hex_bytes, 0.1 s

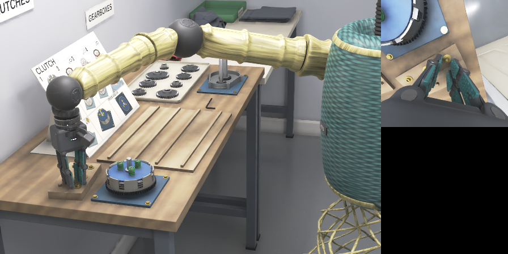R -327 751 1461, -1 100 0, -83 0 -56, 22. Base. Camera 793, -1 39 92, 100 3 0

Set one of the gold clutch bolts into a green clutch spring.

804802804800800800FFF800800800
